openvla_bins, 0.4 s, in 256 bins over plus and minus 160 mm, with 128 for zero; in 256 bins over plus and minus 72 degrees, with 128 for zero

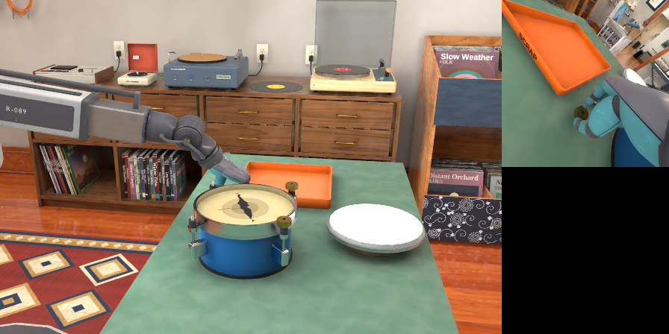R -43 91 1368, -1 93 36, 97 -8 23, 5, tips 17 27 122, 16 63 122, 7 32 70, -8 29 64, -17 31 57. Base. Camera 592, 0 -94 -35

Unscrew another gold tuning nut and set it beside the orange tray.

128 136 131 128 128 128 16 127 114 132 126 141 131 128 128 128 128 128 129 128 128 128 128 128 128
